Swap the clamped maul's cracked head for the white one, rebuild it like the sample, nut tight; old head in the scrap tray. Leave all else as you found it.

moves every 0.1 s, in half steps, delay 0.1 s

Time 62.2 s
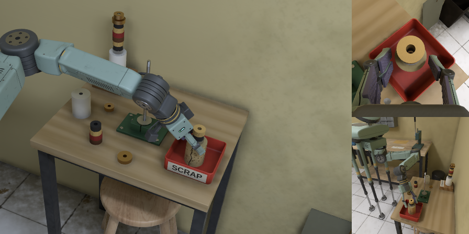C539 R531704477551582526545501411067e417659499

R436446498500496500500
R419458513497494501500
R409470526497490501500e409492503
R402482536500488500500e405504498
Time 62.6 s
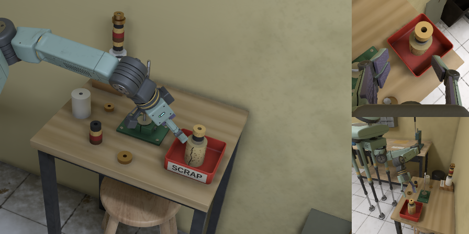C539 R514694479550582528549500413076e401654499

R402490541502488501500
R404496544499488502500
R403498546499486502500
R406502545499486502500
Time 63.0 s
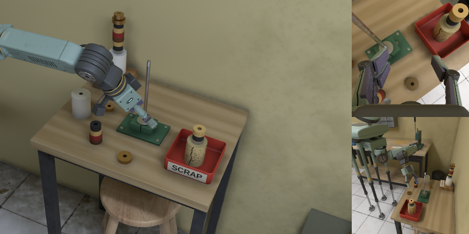C539 R493692488547582533557500418076e379656496

R404504549500486500500
R405504547500486500500e401528462
R406504545499486502500e410530459
R407504548499486502500
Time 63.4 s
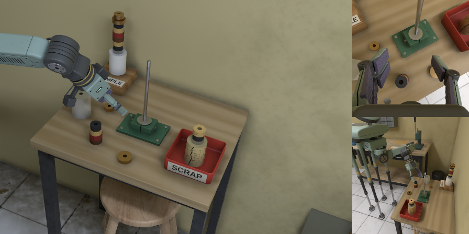C539 R471693498544582538566500424076e357662487

R408506549499488502500
R407508551502486501500
R409512552502486501500
R427516546500488500500
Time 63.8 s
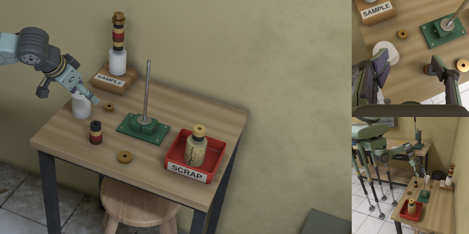C539 R451695509540582542573500431076e340667474

R447520540499490502500
R472522530
R491520518
R500512507
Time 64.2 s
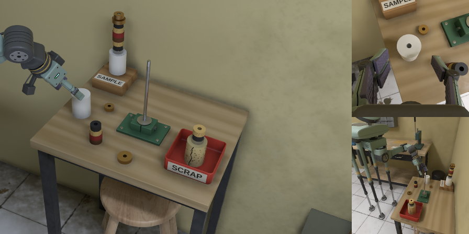C539 R444699515537582543575500434076e335671470

hold
hold
R504504505
R510512511500500500492
R515524518
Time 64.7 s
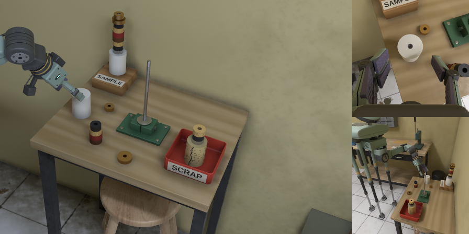C539 R445700516537582543575500434076e336672471

R520536524
R522542525
R520540522e518528516
R514530516e514524511
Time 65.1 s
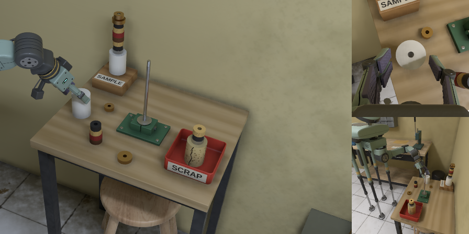C539 R449708521537582543575500434068e340676475

R510520511
hold
hold
hold
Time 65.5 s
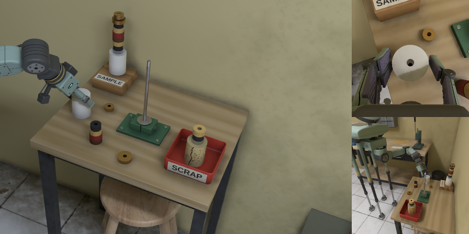C539 R451712523537582543575500434068e341678475

R500500500501500498460
R500500500500500500460
R500500500500500500460
R500500500500500500460
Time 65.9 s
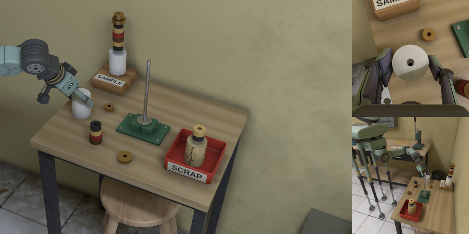C539 R451712523538582543575500434056e341678475

R500502500500500500460
R500502500500500500490
R500502500500500500490
R500502500500500500490
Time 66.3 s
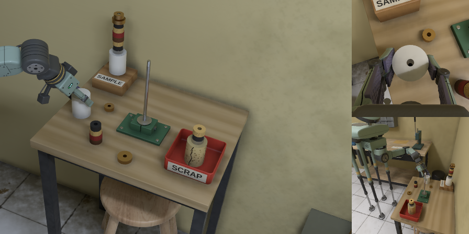C539 R451712523538582543575500434055e341678475

hold
hold
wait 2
R500490500
R500478500
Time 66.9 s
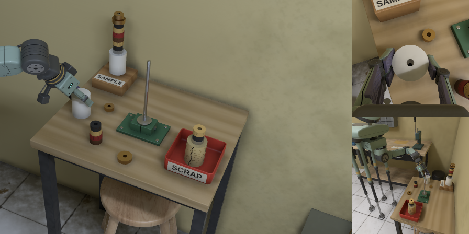C539 R451712523538582543575500434055e341677475

R503454499
R507432497
R515414495
R526406492500502500500
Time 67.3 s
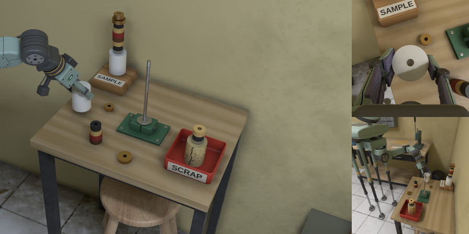C539 R451700523537582543575500434055e343669478

R535404489
R543406487500504500500
R552410485e552448530
R555414483501504498500e554450526
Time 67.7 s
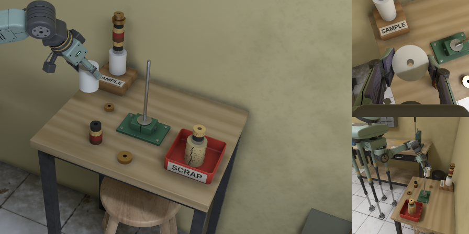C539 R460680520538582542574500433055e353656484

R561416481501506498500
R564420481500506500500
R566424480500504500500
R570424478501504498500
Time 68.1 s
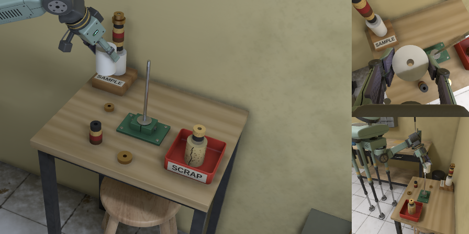C539 R471664517539582541572500430055e363646487

R571426476501506498500
R571432476501506498500
R570442478501506498500e582482515
R565458479501506498500e578498518
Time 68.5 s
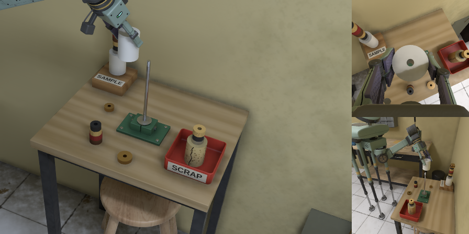C539 R489646512542582539569500427055e384634491

R549488486e553500509
R532510489502502501500
R518520494
R507520500
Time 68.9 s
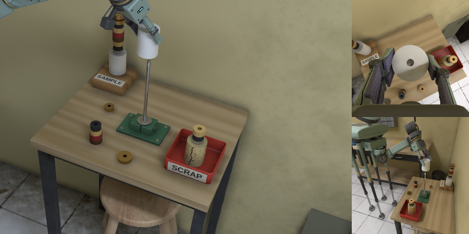C539 R499645508542582538567501426055e392634492

R500512500
hold
R498500499
hold
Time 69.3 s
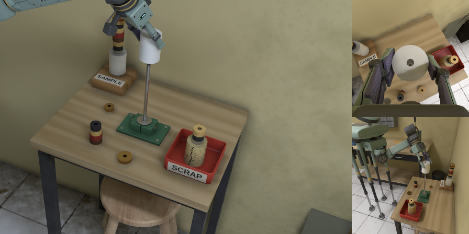C539 R499647509542582538567501426055e392635493

hold
R500504500
R499508502
R499510502
R500508500
R500510500
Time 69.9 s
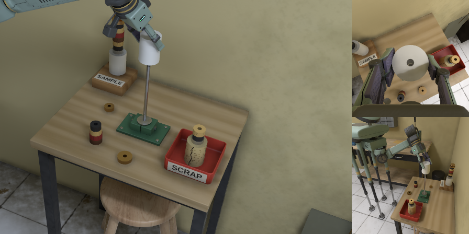C539 R499649509542582538567501426055e391636493

R500510500
R500510500
R501508498
R501510498
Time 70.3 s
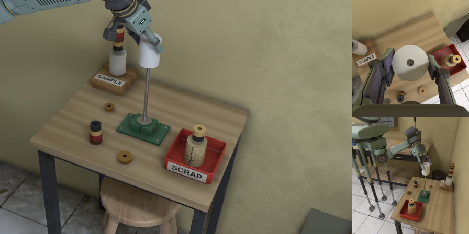C539 R499652509542582538567501426055e391638493

R498510499
R497510501
R500508500
R500506500
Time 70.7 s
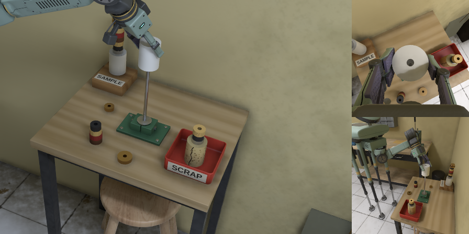C539 R499654509542582539567501426055e390639494

hold
hold
R500512500
R500526500
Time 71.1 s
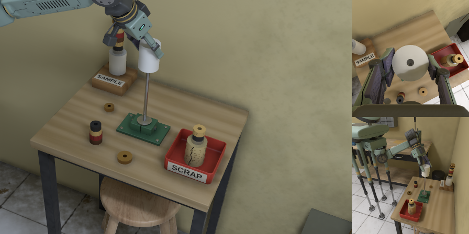C539 R499655509542582538567501426055e390639494

R500548500
R500568500
R498588499
R498594499
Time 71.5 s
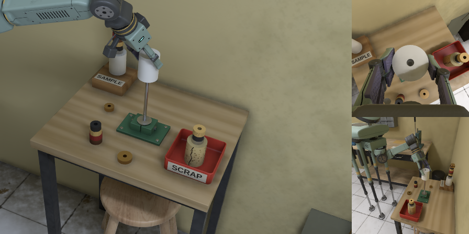C539 R499667509542582539567501426055e387646496

R500598500e485556512
R500594500
R498592499498500499500
R498580499
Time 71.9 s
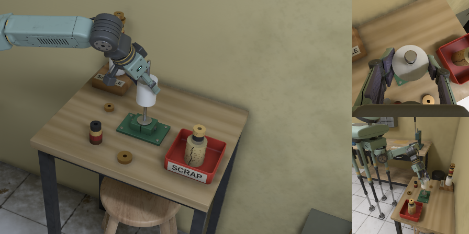C539 R499689509542582538567500425055e385657498

R498558499
R500536500
R498522499
R500512500
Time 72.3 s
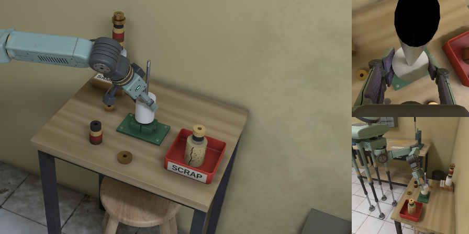C539 R499701509543582538567500425055e384662498

R500506500
hold
hold
R500500500
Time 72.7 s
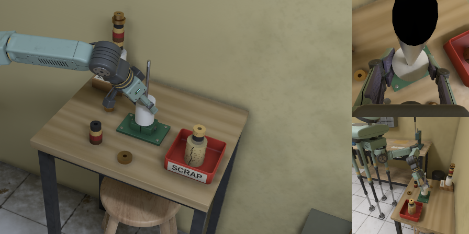C539 R499702509543582538567500425055e384662498

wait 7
R500500500500500500511
hold
hold
hold
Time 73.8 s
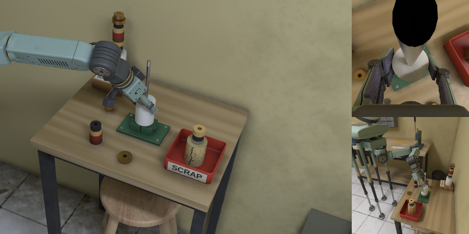C539 R499702509543582538567500425063e384662498

R498498499
R494492494
R487480490
R478460482
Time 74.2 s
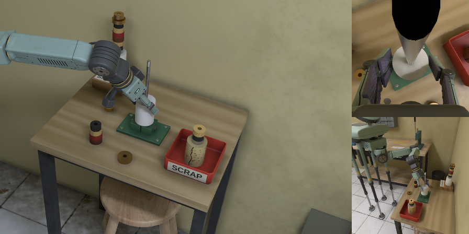C539 R498700508543582538567500425066e383661498

R470440472499500502485
R472426462498500503500
R483422455496500507500
R510434450490500513500
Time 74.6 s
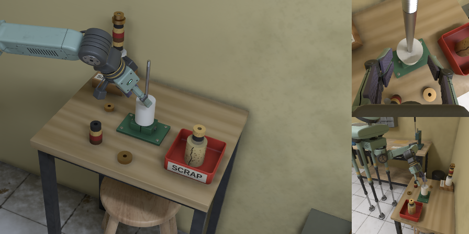C539 R492687501542583537567500426056e380651496

R539452451484500518500
R569472453478500524500
R589488454476500527500e642470498
R597502461477500526500
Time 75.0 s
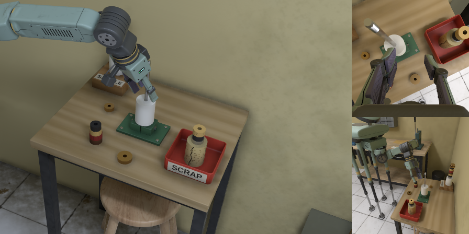C539 R503678491528592526567500426051e404642496

R596512466478500524500
R598518467478500524500
R594524469481500523500
R582532473483500520500
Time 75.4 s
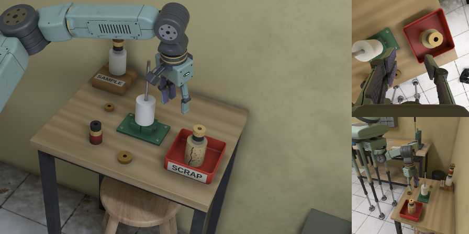C539 R524680483510599509567500426051e435642490

R564536481486500515500
R537532490493500507500
R514526497
R502514501500500500500
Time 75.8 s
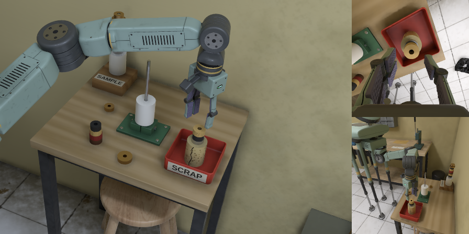C539 R536687479500600500567500425051e448646485

hold
hold
hold
R501512503
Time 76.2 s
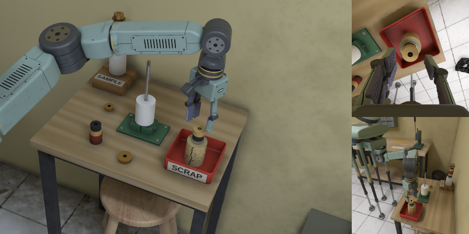C539 R536688479499600500567500425051e448646485

R502526501501500498495
R500546500
R500558500
R500550500
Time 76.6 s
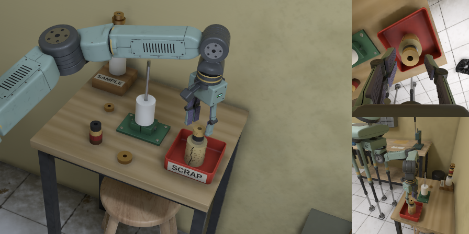C539 R536695480500600500567500425051e447650487

R500532500
R500516500
hold
hold
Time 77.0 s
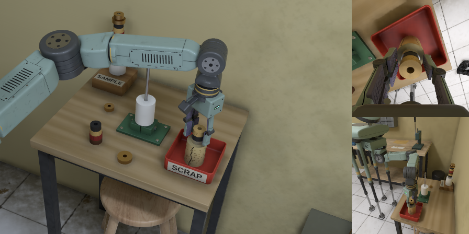C539 R536702480500600500567500425046e447652487

R498500499500500500460
R498500499500500500460
R500500500500500500460
R502498501500500500460
R500500500500500500464
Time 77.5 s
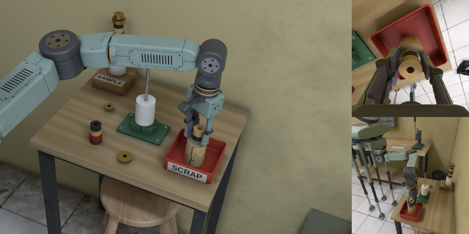C539 R536702480500600500567500425034e447652487

hold
hold
hold
hold
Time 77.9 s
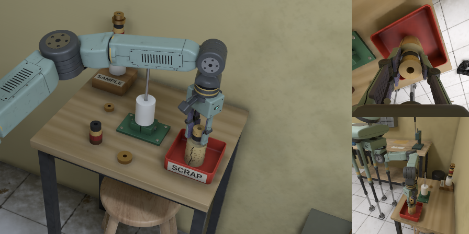C539 R536702480500600500567500425033e446652487

hold
hold
hold
R500490500
R500476500
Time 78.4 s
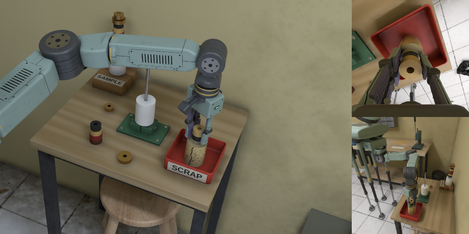C539 R536702480500600500567500425033e446652487

R499456502
R495440504
R490430508
R485428512
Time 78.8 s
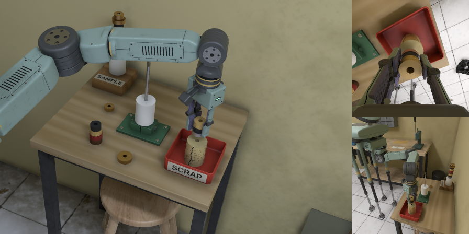C539 R535691480500600500567500425033e446646486

R478430517
R473436521
R467440527
R462444531
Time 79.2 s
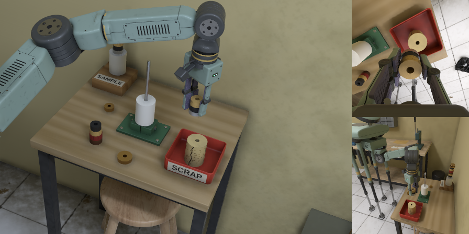C539 R530676484501600500567500425033e442640486

R457448535
R454454537
R451458541
R450460539
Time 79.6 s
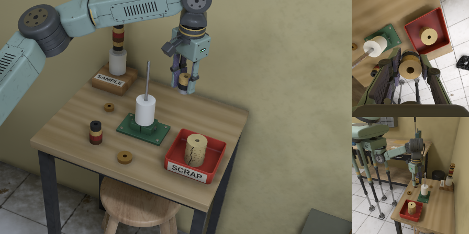C539 R520665492501600500567500425033e434635487

R450464539
R449466541
R448468543
R448474543
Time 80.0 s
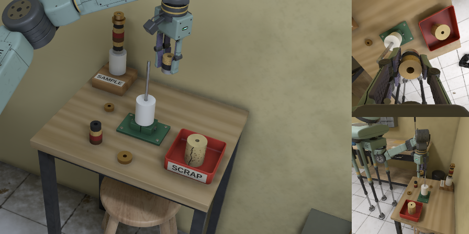C539 R509657501501600500567500425033e426632489

R453486539
R462498531
R478510517
R492516505
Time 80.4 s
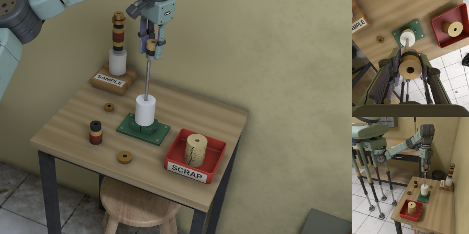C539 R499655509501600500567500426033e419632491

R499512502
hold
hold
hold
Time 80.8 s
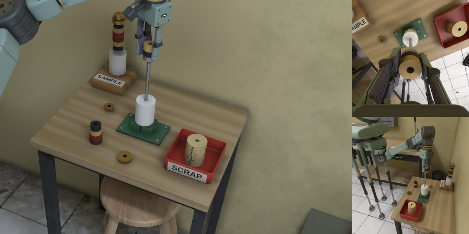C539 R499657509500600500567500425033e418633491

R500502500
R500504500
R500508500
R500510500
R500510500
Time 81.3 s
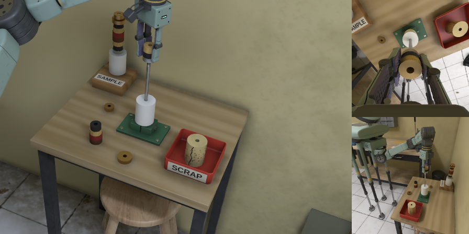C539 R499659509500600500567500425033e418634491

R500510500
R500512500
R500512500
R500510500
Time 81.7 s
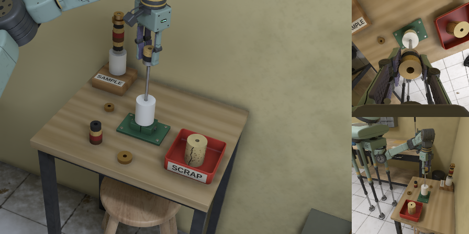C539 R499661509500600500567500425033e417635492

R500510500
R500510500
R500510500
R500506500
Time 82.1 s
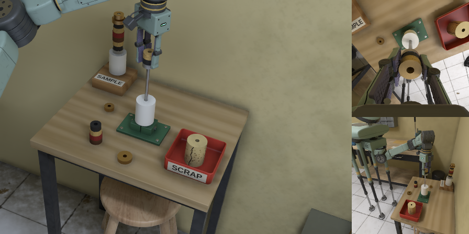C539 R499664509500600500567500425033e417636493

hold
hold
R500506500
R500514500
R498520499
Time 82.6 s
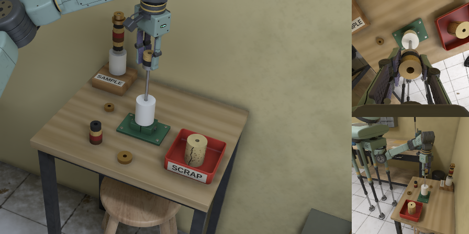C539 R499665509500600500567500425033e416637493

R498524499
R500530500501500498500
R500538500504500493500
R498538499514500485500
